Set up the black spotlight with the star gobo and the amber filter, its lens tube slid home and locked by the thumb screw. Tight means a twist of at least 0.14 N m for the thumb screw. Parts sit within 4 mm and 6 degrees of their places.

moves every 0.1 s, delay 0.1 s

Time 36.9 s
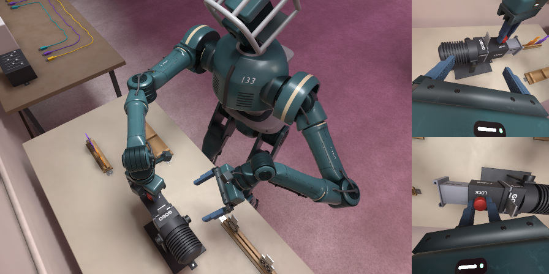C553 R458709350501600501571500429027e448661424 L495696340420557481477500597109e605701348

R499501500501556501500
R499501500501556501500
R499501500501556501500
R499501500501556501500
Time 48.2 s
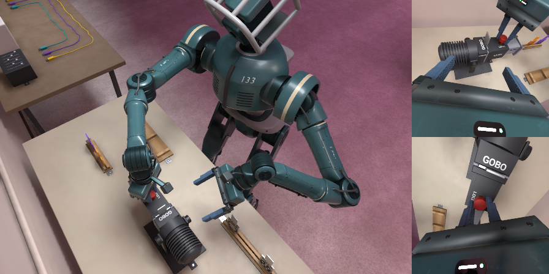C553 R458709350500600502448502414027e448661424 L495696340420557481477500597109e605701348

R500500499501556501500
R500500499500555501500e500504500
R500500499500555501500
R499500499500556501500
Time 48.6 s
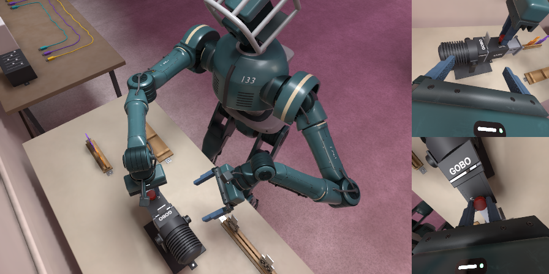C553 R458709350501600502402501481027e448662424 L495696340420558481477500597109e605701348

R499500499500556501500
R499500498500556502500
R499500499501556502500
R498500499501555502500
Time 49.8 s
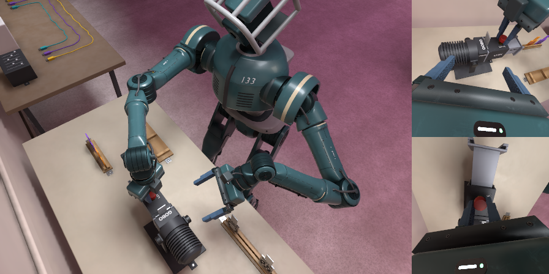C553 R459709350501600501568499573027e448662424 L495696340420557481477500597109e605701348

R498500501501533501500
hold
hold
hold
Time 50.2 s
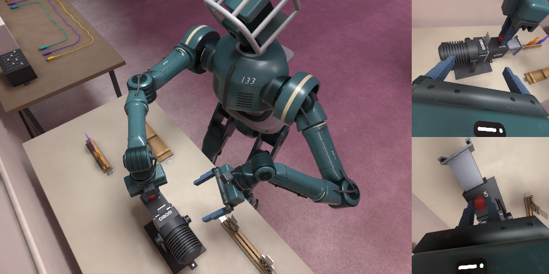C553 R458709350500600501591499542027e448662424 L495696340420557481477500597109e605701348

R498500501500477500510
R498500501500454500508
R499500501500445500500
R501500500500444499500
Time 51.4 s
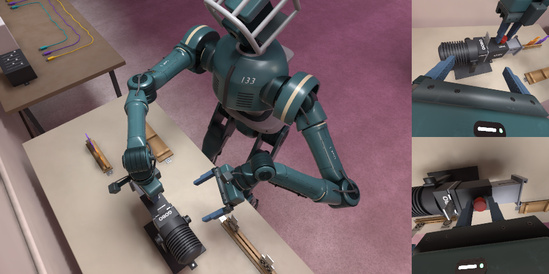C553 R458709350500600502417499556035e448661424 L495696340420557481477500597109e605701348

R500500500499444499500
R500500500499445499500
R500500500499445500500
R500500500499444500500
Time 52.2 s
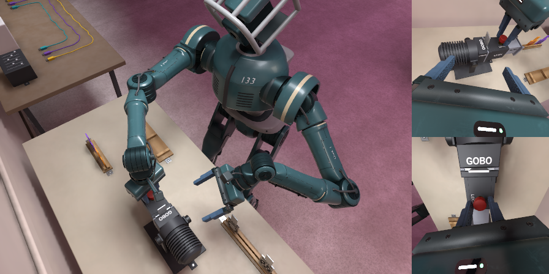C553 R458709350500600502453502412035e448661424 L495696340420557481477500597109e605701348

R500500500499444499500
R500500500500445500500
R500500500500445500500
R500500500500452499483
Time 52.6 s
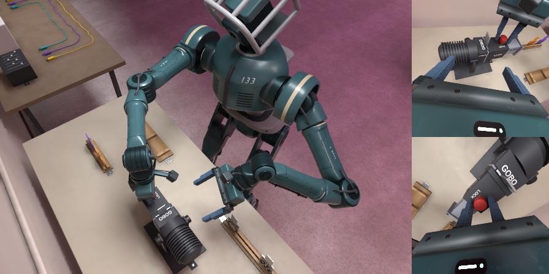C553 R458709350500600502534502406035e448661424 L495696340420557481477500597109e605701348

R499500500500491499500
R500500500500532500500
R499500500500552501500
R499500500501556501500
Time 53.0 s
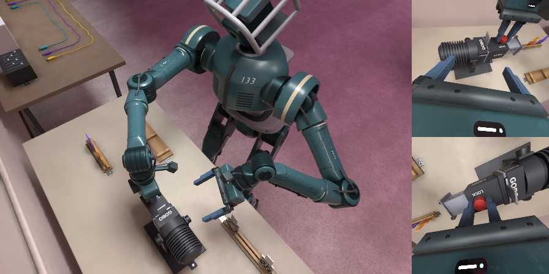C553 R458709350501600502530501404027e448661424 L495696340420557481477500597109e605701348

R499500500501556501500
R499500500501556501500
R499500500501556501500
R499500500501555501500
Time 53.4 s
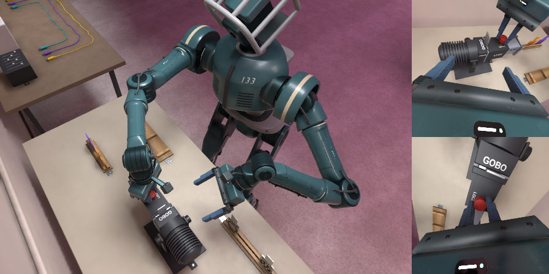C553 R458709350501600501448502414027e448661424 L495696340420557481477500597109e605701348

R499500500501555501500
R499500499501556501500e502503498
R499500499501556501500
R499500499501556501500
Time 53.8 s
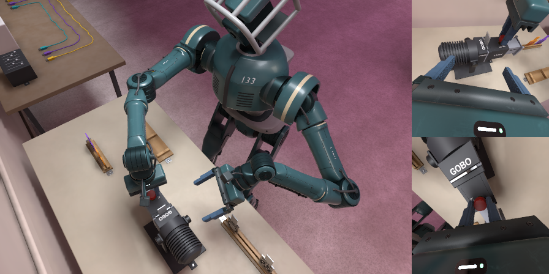C553 R458709350501600502402501481027e448662424 L495696340420557481477500597109e605700348

R499499499500556501500
R499499499500556502500
R499499499501556502500
R499499499501555502500
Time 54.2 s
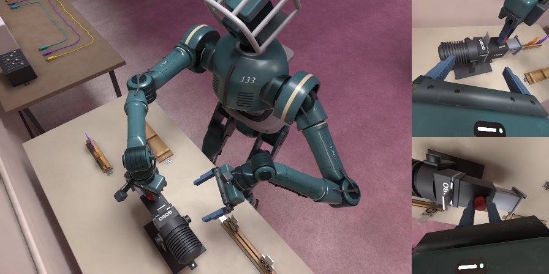C553 R458709350501600502420500560027e448662424 L495696340420557481477500597109e605701348

R499499499501555502500
R498499500500556502500
R498499500501556502500
R498499500501556501500
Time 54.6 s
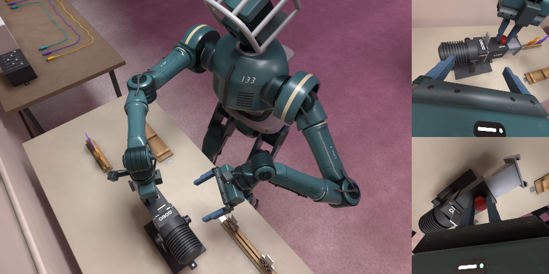C553 R458709350501600501491499600027e448662424 L495696340420557481477500597109e605701348

R499499500501556501500
R499499500501556501500
R499499500501555501500
R499499500501551501500
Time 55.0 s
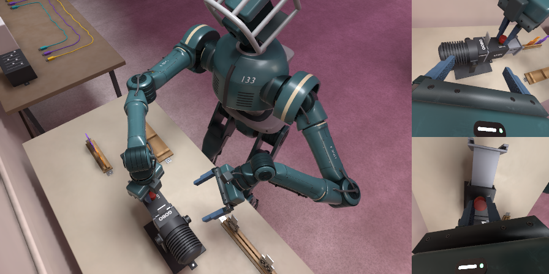C553 R458709350501600501568499573027e448662424 L495696340420557481477500597109e605701348

R499499500501533501500
hold
hold
R499499500500500500500
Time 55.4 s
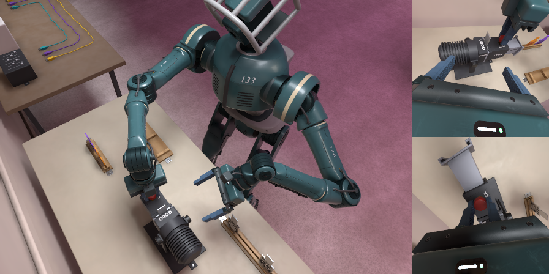C553 R458709350500600502591499542026e448662424 L495696340420557481477500597109e605701348

R499499500500496500510
R499499500500477500508
R499499500500456500500
R500500500500446499500
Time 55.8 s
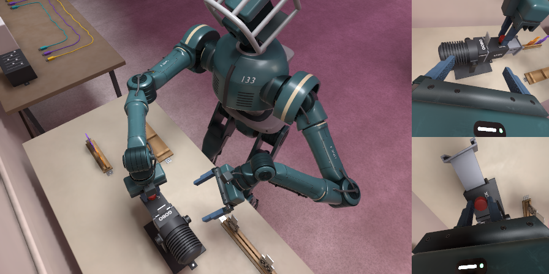C553 R458709350500600502579499562034e448662424 L495696340420557481477500597109e605700348

R500500500500445499500
R501500500499444499500
R501500500499444499500
R500500500499445499500
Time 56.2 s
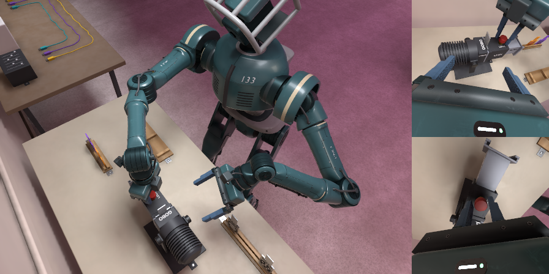C553 R458709350500600502507498600034e448661424 L495696340420557481477500597109e605701348

R500500500500445499500
R500500500500444499500
R500500500499444499500
R500500500499445499500
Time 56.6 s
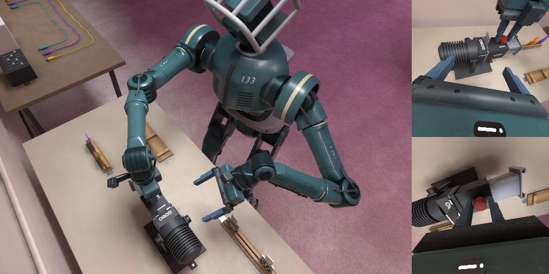C553 R458709350501600502431499572034e448661424 L495696340420557481477500597109e605701348

R500500500499445500500
R500500500499444500500
R500500500500444499500
R500500500500445499500
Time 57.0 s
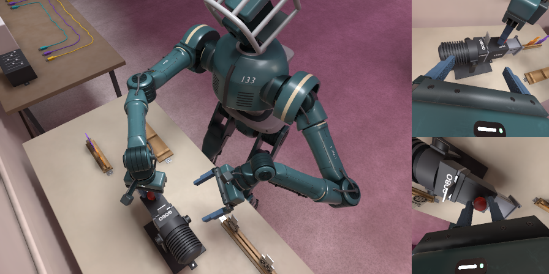C553 R458709350500600501400500497034e448661424 L495696340420557481477500597109e605701348

R500500500500445499500
R500500500499444499500
R500501500499444499500
R500501500500445499500
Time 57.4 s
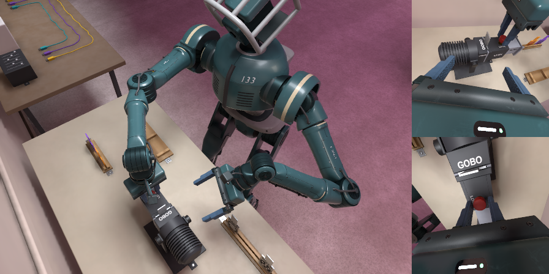C553 R458709350500600501436501423034e448661424 L495696340420557481477500597109e605701348

R500500500500445499500
R500500500499444499500
R500500500499444499500
R500500500500445500500
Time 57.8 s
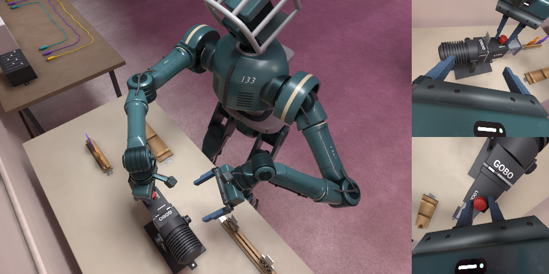C553 R458709350501600502514501401034e448661424 L495696340420557481477500597109e605701348

R500500500500452500476
R500500500500491500500
R500500500500533500500
R500500500500552501500
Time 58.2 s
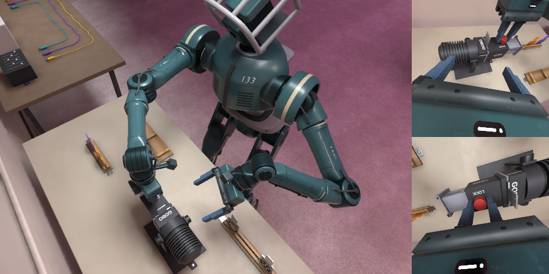C553 R458709350500600502548502412027e448661424 L495696340420557481477500597109e605701348

R500500500500555501500
R500500500501555501500
R500500500501556500500
R500500500501556501500e501504500
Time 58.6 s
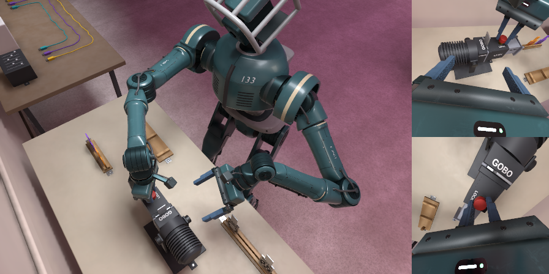C553 R458709350500600502468502405026e448661424 L495696340420557481477500597109e605701348

R500500500501556501500
R500500499501556501500
R500500499500555501500
R499500499500555501500
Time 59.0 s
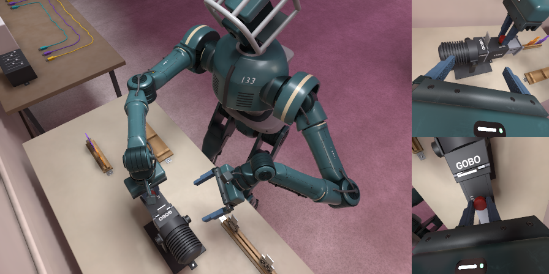C553 R458709350500600502408501461026e448662424 L495696340420557481477500597109e605701348

R499500499500556501500
R499500499500556501500
R499500499500556501500
R499500499501556502500
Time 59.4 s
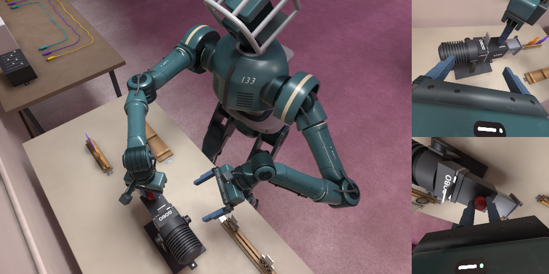C553 R458709350501600502409500542026e448662424 L495696340420557481477500597109e605701348

R499500499501556502500
R498500499501555502500
R498500499501555502500
R498500500501556502500
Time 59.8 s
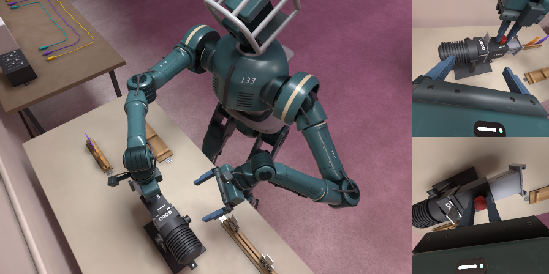C553 R459709350501600501470499595026e448662424 L495696340420557481477500597109e605701348

R498500500501556501500
R498500500501556501500
R498500500502556501500
R498500500502556501500
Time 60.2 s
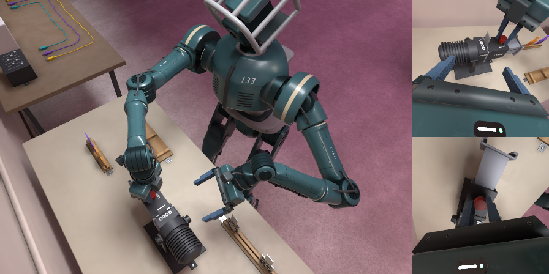C553 R459709350501600501542499591026e448662424 L495696340420557481477500597109e605701348

R498500500501552501500
R498499500501532501500
R499499501501512500500
hold
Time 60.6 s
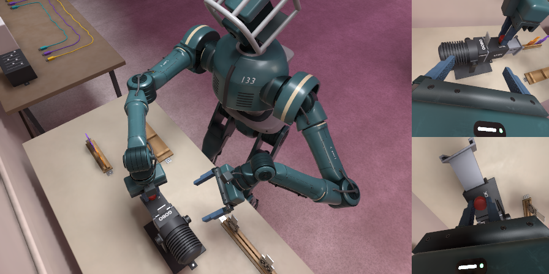C553 R458709350500600502590499543027e448662424 L495696340420557481477500597109e605701348

hold
R499499500500478500510
R499499500500456500508
R499500500499447499500
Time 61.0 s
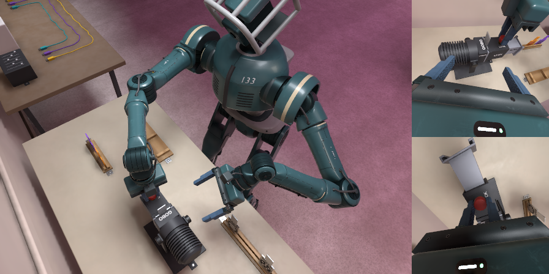C553 R458709350500600502579499562032e448661424 L495696340420557481477500597109e605701348

R500501500500446499500
R500500500500446499500
R501500500499445499500
R500500500499445499500
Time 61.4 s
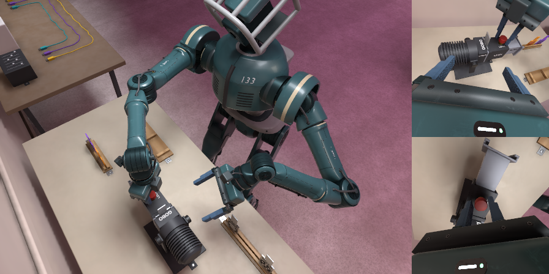C553 R458709350500600502510498600034e448661424 L495696340420557481477500597109e605701348

R500500500500446499500
R500500500500446500500
R500500500499446500500
R500500500499446499500
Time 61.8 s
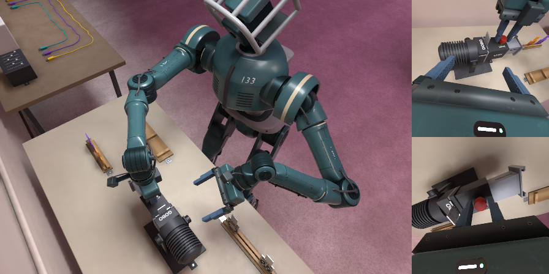C553 R458709350500600502442498581034e448661423 L495696340420557481477500597109e605701348

R500500500500446499500
R500500500500446499500
R500500500499445499500
R500500500499445499500
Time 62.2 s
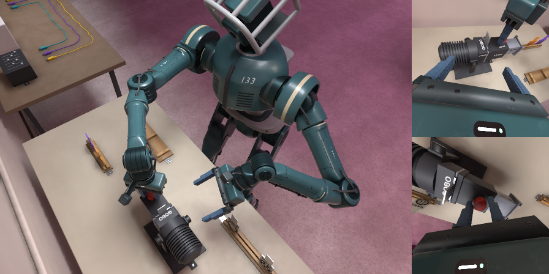C553 R458709350500600502400500503034e448661424 L495696340420557481477500597109e605701348

R500500500500446499500
R500500500500446499500
R500500500499446499500
R500500500499446499500
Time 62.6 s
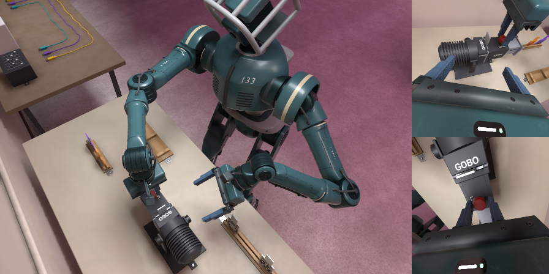C553 R458709350501600502430502429034e448661424 L495696340420557481477500597109e605701348

R500500500499446500500
R500500500500446500500
R500500500500453499476
R500500500500491499500
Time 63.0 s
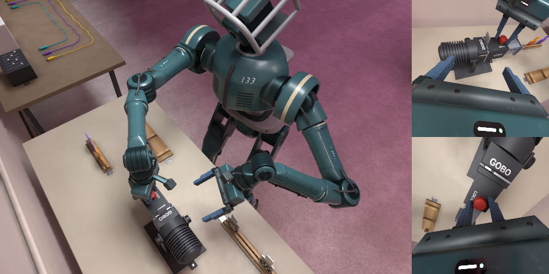C553 R458709350500600502502502400034e448661424 L495696340420557481477500597109e605701348

R500500500500533500500
R500500500500552501500
R500500500501556501500
R499500500501556501500
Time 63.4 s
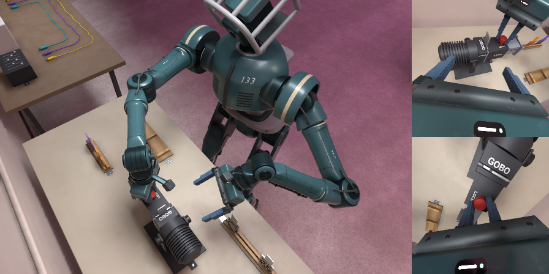C553 R458709350500600502459502409027e448661424 L495696340420557481477500597109e605701348

R500500499500553501500
R500501499500533501500
R499501499500513500500
hold
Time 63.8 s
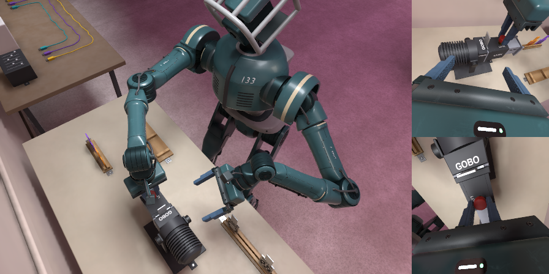C553 R458709350500600502415501447027e448661424 L495696340420557481477500597109e605701348

hold
R499501500500500500514
hold
hold
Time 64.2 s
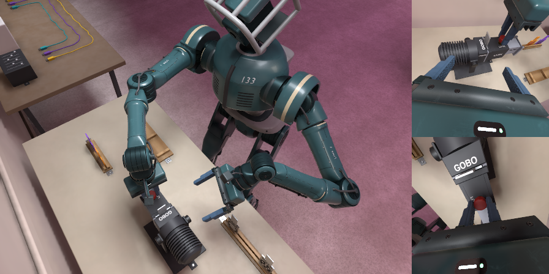C553 R458709350500600502414501449035e448661424 L495696340420557481477500597109e605701348

hold
R501499500
R500494500
R499488501
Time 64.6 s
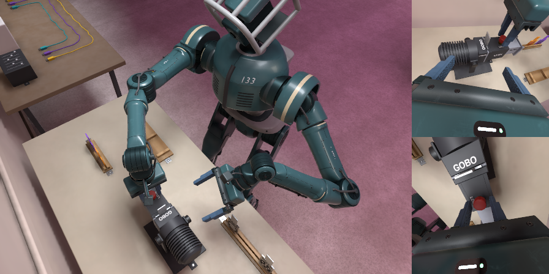C553 R458709350500600502414501449040e448661424 L495696340420558481477500597109e605701348

R496484506498500499500
R491484513496500498494e477500517
R482492525494499496500e461507532
R474500535491499494500
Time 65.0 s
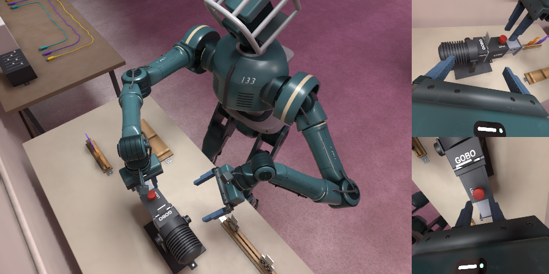C553 R454702356503600496414501448034e438660432 L495696340420557481477500597109e605701348

R471503540490498493500
R471504542490498492500
R471505542490498492500
R470505542490498493500
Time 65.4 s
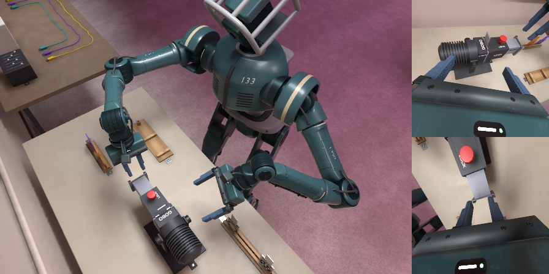C553 R441704374514597480416502446034e420667458 L495696340420557481477500597109e605701348

R471505541490498493500
R471506540489498492500
R471508539489498492500
R471510538490498493500
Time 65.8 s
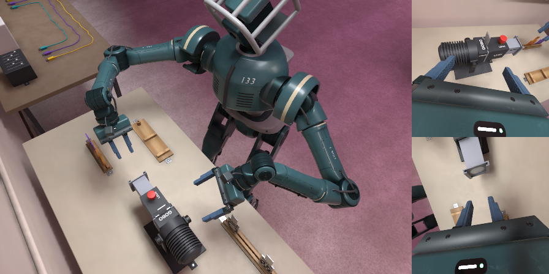C553 R429707392526590465418502443034e414674485 L495696340420557481477500597109e605701348

R472512536490499493500
R473514534489499492500
R473517533488498492500
R474519531489498493500
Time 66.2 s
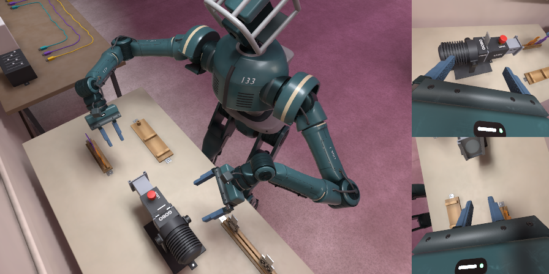C553 R417713407536579451419501441034e417678507 L495696340420557481477500597109e605701348

R477518527490498494500
R481515521492498495500
R487510514494499496500
R493506509
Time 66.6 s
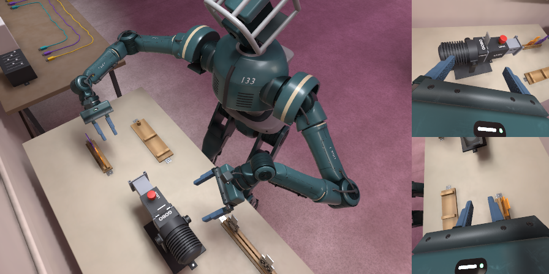C553 R409719417544569443420500439034e420680515 L495696340420557481477500597109e605701348

R497503504499500499500
R499501501
hold
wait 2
R497501496
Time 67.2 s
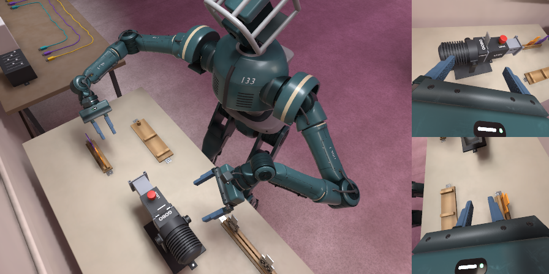C553 R408720418544568442420500439034e421680516 L495696340420557481477500597109e605701348

R493502492
R487503486500499500500
R481504481e493504473
R480505479e494506470
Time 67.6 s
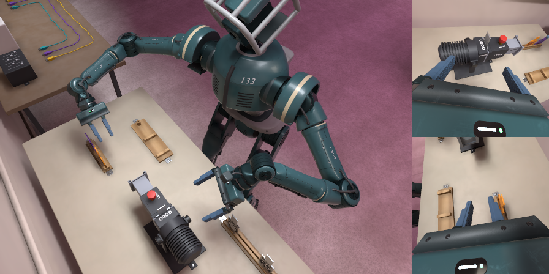C553 R404721414545568443421500439034e418682508 L495696340420557481477500597109e605701348

R481506481e495506471
R487510486500499500500
R494513491
R498515494
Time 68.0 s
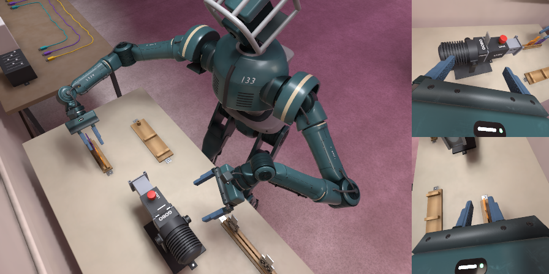C553 R397725407546568443422501438034e417685498 L495696340420558481477500597109e605701348

R500516497
R501513498
R501509499
R501504500
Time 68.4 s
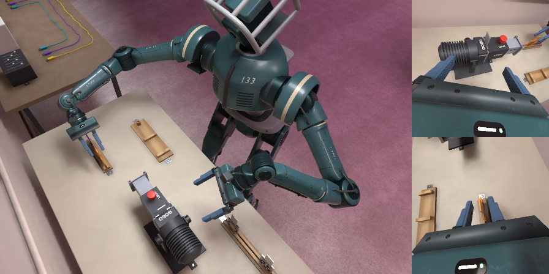C553 R397731405546568443422500438034e417687497 L495696340420558481477500597109e605701348

hold
hold
R500500500500501500466
hold
